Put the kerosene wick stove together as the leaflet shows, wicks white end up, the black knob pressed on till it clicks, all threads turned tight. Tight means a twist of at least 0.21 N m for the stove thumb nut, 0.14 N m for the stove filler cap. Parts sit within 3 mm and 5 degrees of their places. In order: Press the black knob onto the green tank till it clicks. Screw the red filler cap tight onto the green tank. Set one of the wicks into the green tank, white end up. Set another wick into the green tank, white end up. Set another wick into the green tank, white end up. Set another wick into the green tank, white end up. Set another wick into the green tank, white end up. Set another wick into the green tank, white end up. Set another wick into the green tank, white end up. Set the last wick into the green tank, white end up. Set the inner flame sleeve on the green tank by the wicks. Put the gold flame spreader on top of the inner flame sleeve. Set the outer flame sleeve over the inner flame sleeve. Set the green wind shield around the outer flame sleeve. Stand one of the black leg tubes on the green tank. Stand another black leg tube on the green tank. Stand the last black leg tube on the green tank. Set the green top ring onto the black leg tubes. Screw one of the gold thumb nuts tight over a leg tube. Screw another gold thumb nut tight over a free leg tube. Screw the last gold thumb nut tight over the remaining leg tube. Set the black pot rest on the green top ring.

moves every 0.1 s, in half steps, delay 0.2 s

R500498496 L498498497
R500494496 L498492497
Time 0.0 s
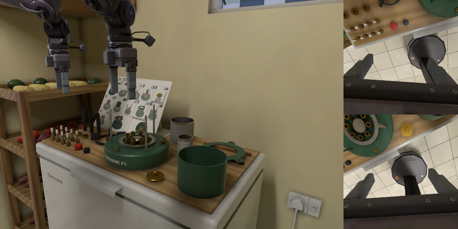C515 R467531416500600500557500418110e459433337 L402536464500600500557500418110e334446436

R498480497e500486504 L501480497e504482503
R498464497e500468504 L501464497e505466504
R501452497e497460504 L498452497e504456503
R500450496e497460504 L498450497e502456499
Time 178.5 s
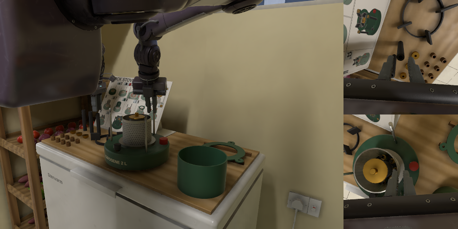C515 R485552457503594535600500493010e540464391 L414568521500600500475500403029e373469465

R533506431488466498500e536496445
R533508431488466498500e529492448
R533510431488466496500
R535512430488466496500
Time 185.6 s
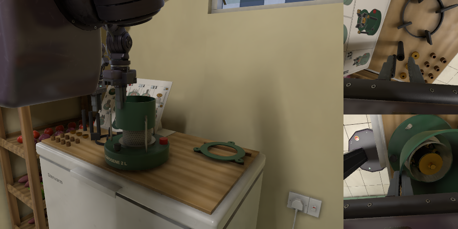C515 R459550447500600499556501583003e513449405 L414568521500600500475500403029e373469465

R501522497
R503504497
hold
hold
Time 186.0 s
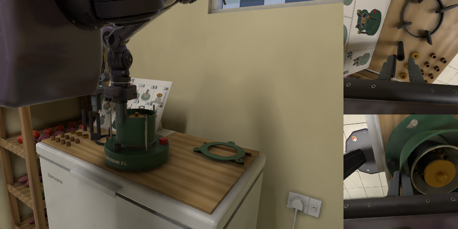C515 R459561447500600499556501583003e512456408 L414568521500600500475500403029e372469465

hold
R501498497502500499500
hold
R503500497
R505502496502500499500
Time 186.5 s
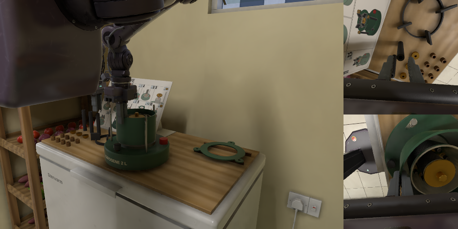C515 R459561447500600499556501583003e512456408 L414568521500600500475500403029e373469465

R505502496
R503504497502500499500
R501506497
R501508497
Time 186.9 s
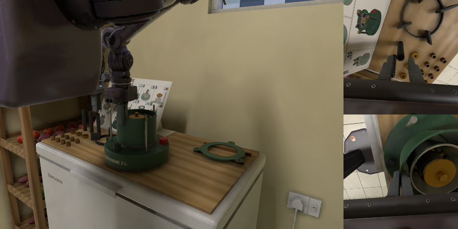C515 R460562447500600500556500583003e513456408 L414568521500600500475500403029e373469465

R501508497
R501508497
R501508497
R500504496
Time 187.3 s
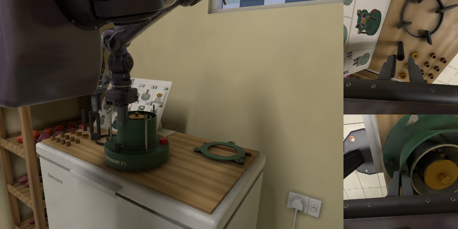C515 R460564447500600500556500583003e513458408 L414568521500600500475500403029e373469465

R500500496
hold
hold
hold
